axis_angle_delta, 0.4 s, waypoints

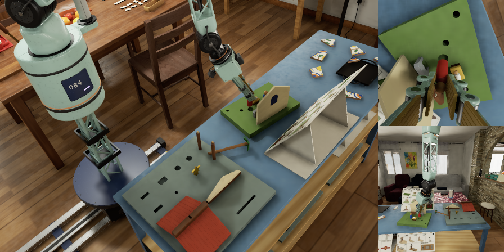R 697 494 120, 31 35 -88, -76 65 -1, 20. Camera 1349 -369 1064, -55 43 -72, 70 71 -11

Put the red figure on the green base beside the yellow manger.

position: 0.2 0.3 -1.5; rotation: 0.82 -0.58 0.02 1.1; gripper: 0.0
